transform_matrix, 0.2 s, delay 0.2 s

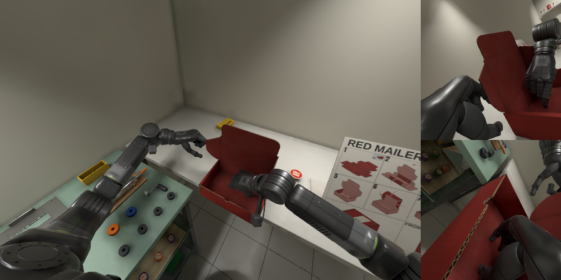R 451 60 837, 35 -6 -93, 16 99 0, 30, tips 14 16 124, 15 78 125, 6 43 74, -10 40 66, -22 39 59. L 510 238 938, 14 -64 -75, -42 65 -63, 22, tips 14 -21 124, 15 -73 125, 6 -44 74, -10 -41 66, -22 -39 59. Base. Head 22 38. Camera 91 35 1392, 71 30 -64, 38 -93 -1
right matrix: -0.923 0.158 0.351 0.451 0.147 0.987 -0.058 0.060 -0.356 -0.002 -0.934 0.837; gripper: 0.030; thumb: 0.014 0.016 0.124; index: 0.015 0.078 0.125; middle: 0.006 0.043 0.074; ring: -0.010 0.040 0.066; little: -0.022 0.039 0.059
left matrix: -0.894 -0.425 0.144 0.510 -0.412 0.648 -0.640 0.238 0.178 -0.632 -0.754 0.938; gripper: 0.022; thumb: 0.014 -0.021 0.124; index: 0.015 -0.073 0.125; middle: 0.006 -0.044 0.074; ring: -0.010 -0.041 0.066; little: -0.022 -0.039 0.059
base: 0.000 0.000 0.000
head: 0.386 0.661

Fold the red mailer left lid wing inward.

right matrix: -0.926 0.160 0.342 0.450 0.152 0.987 -0.050 0.056 -0.346 0.005 -0.938 0.826; gripper: 0.010; thumb: 0.016 0.031 0.123; index: 0.017 0.065 0.123; middle: 0.006 0.043 0.071; ring: -0.010 0.040 0.063; little: -0.021 0.039 0.056
left matrix: -0.843 -0.462 0.276 0.479 -0.537 0.698 -0.473 0.190 0.026 -0.547 -0.837 0.944; index: 0.015 -0.072 0.125; little: -0.021 -0.039 0.059
base: 0.000 0.000 -0.001
